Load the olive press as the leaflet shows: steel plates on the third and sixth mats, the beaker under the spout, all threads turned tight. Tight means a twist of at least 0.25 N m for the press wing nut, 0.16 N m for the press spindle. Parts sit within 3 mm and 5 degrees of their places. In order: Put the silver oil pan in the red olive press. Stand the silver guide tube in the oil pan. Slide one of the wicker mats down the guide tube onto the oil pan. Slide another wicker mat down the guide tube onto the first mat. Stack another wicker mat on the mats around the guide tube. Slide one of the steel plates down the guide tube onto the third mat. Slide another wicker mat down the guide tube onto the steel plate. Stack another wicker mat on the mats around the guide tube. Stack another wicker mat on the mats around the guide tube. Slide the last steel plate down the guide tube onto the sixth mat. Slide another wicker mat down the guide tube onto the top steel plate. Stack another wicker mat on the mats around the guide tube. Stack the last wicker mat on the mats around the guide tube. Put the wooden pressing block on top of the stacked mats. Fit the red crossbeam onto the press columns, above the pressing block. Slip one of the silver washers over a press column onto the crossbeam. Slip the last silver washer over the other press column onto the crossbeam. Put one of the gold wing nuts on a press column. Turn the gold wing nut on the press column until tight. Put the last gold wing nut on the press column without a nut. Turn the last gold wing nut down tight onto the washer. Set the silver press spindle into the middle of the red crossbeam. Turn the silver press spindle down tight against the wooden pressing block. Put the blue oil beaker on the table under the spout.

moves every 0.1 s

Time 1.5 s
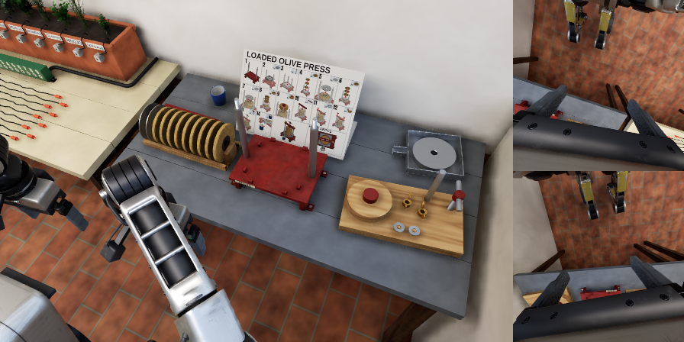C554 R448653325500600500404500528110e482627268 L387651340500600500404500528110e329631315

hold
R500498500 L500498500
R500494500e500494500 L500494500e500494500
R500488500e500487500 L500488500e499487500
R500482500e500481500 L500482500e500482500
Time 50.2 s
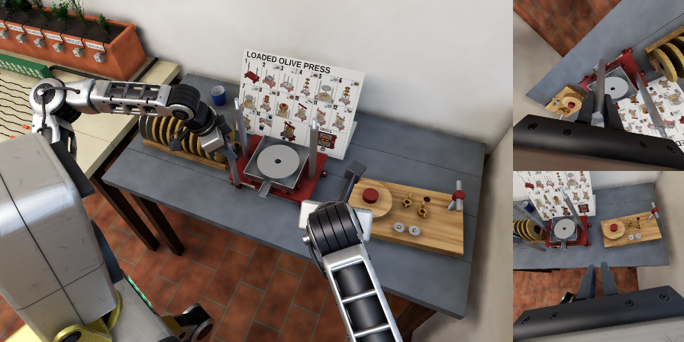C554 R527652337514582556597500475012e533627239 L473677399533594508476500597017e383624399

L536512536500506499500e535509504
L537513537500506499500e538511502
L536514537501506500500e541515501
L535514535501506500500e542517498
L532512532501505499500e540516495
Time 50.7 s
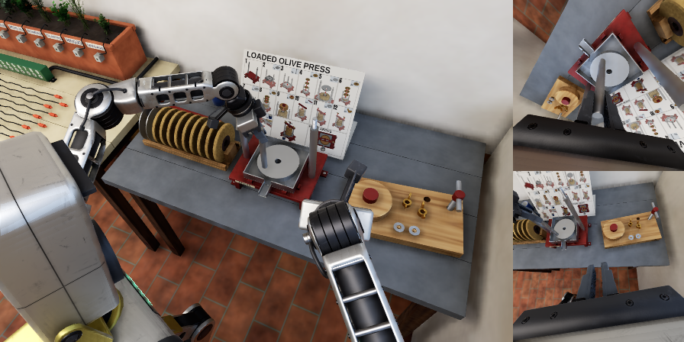C554 R527652337514582556597500475012e533627239 L493684418533594504488500599017e405631399

L524509524
L515505515
L507502508
hold
hold
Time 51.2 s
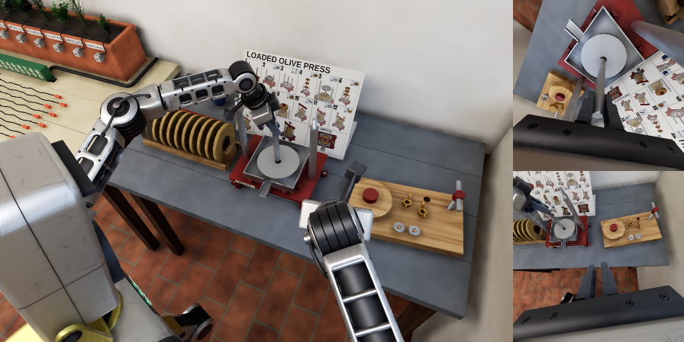C554 R527652337514582556597500475012e533627239 L501687426534594504490500599017e415636397

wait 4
L501499500
hold
hold
hold
L501504501
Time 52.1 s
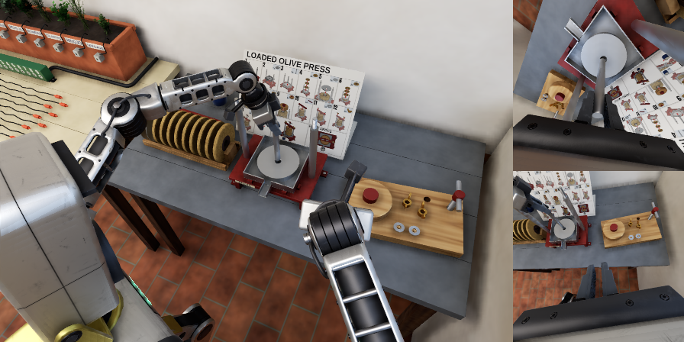C554 R527652337514582556597500475012e533627239 L501687426534594504490500599017e415635397

L502509502500501501500
L501511502
L500511501500500500500
L499512500
L500514500
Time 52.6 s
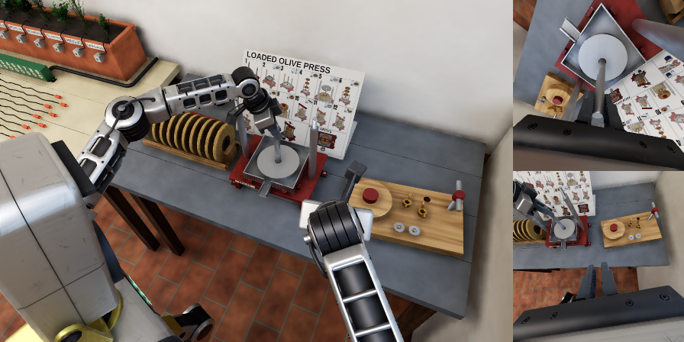C554 R527652337514582556597500475012e533627239 L501693426534594504490500600017e416639397

L500509500
hold
hold
L500500500500500500523
hold
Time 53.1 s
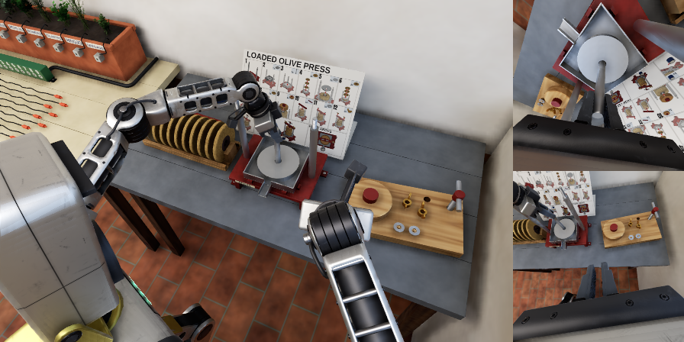C554 R527652337514582556597500475012e533627239 L501696426534594504490500600017e416640397

hold
hold
L500493500
L500480500
L500470500
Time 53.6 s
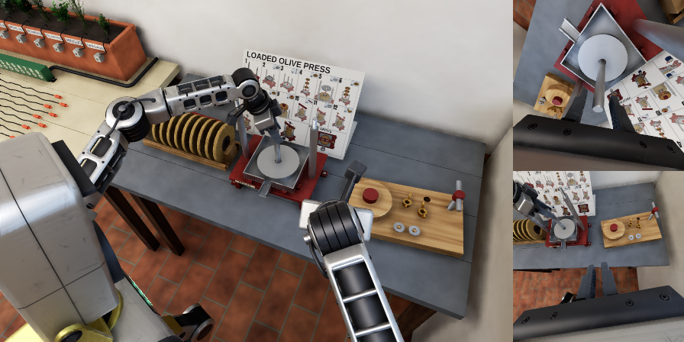C554 R527652337514582556597500475012e533627239 L501691426534594504490500600040e416638397

L500468499e503484495
L499475496500498500500
L497485490502495499500
L495495481504492497500
L493502471506488495500
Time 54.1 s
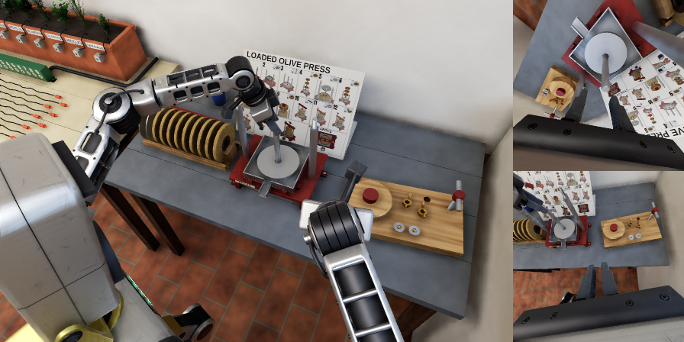C554 R527652337514582556597500475012e533627239 L500680422536593509483497599040e411630397

L492510464506486494500
L494518461505486493500e484483498
L495526462504486492500
L496533465504486491500
L497537467503487490500
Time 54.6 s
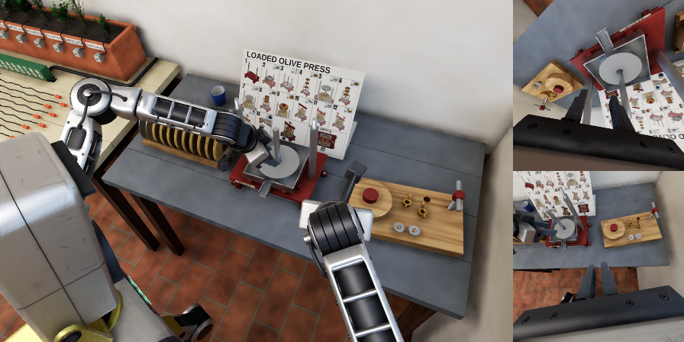C554 R527652337514582556597500475012e533627239 L497690404543586527460491591040e405623396

L497538468501489490500
L497535470500491490500
L497528475500492491500
L498518482500495493500
L500508492
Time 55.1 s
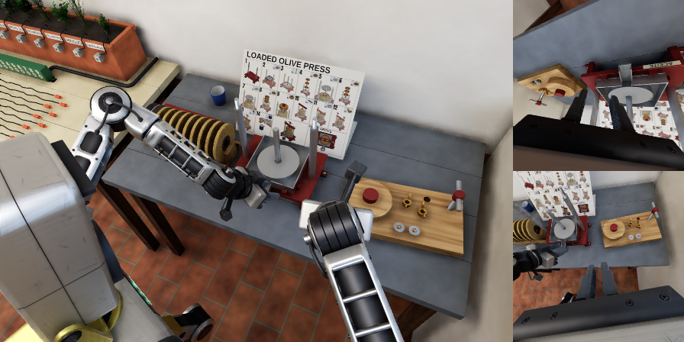C554 R527652337514582556597500475012e533627239 L494708388551577537443499582040e411631397

hold
hold
hold
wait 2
L499501501
hold
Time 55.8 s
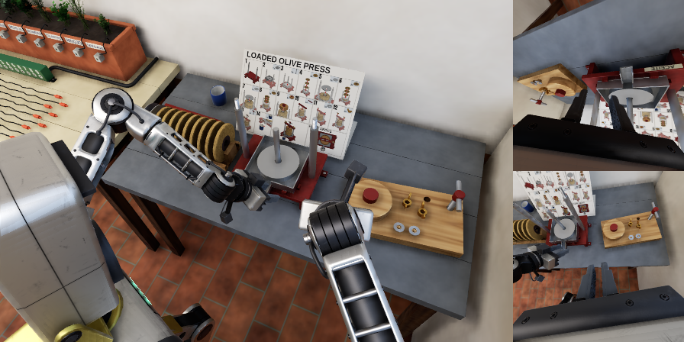C554 R527652337514582556597500475012e533627239 L494709387553577537443500582040e411632398

hold
hold
B502500503
B505500512
B510500526
B516501540
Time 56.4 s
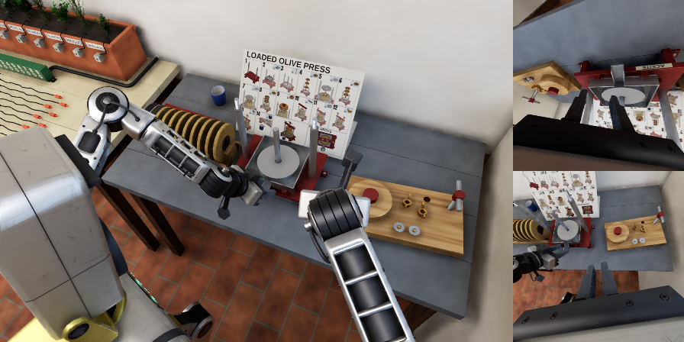C554 R526651345511581557598500481012e537627245 L491709393550576540438499579040e408632399

R500500502 L499500501 B522501552
L499501502499499500500 B525501561
B527501567
R499500500 L500500500500500500500 B529502571
B529502571
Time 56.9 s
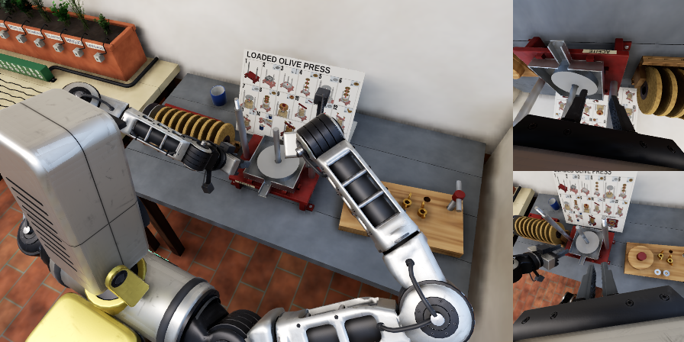C554 R518651378498582558600500503012e551627285 L472709417540577550422500563040e389632405

B527502568
B525502562
B522501553
B517501542
B511500529
